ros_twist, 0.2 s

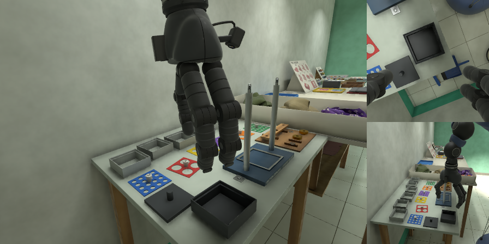R 733 38 176, -5 -4 -100, -57 82 0, 104, tips 0 -64 177, 15 62 178, -15 62 178. Camera 657 305 286, 34 -90 -29, -94 -33 -6

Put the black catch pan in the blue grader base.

twist: {linear: {x: -0.046, y: -0.048, z: -0.140}, angular: {x: -0.02, y: 0.08, z: 0.67}}
gripper: {position: 0.109}
thumb: {thumb_x: 0.000, thumb_y: 0.000, thumb_z: 0.000}
index: {index_x: 0.000, index_y: 0.000, index_z: 0.000}
middle: {middle_x: 0.000, middle_y: 0.000, middle_z: 0.000}
